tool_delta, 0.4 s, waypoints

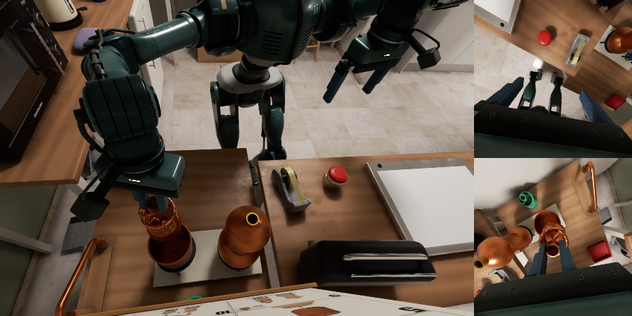R -108 384 149, -2 99 -12, -99 -1 13, 23. L 297 312 413, 0 100 0, -93 0 -38, 110. Base. Camera 732, 9 83 55, 99 -10 0

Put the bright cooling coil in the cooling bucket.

R531483513499502501490 L500500499 B500500500
